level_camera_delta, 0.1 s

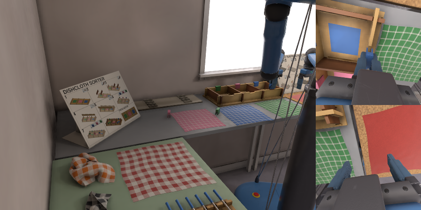R 1003 517 1605, 0 100 0, 92 0 38, 93. L 810 530 1661, 0 100 0, 32 0 -95, 15. Base. Camera 629, 0 38 93, 100 0 0

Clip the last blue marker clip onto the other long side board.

R500500500 L500505500500500500485 B500500500
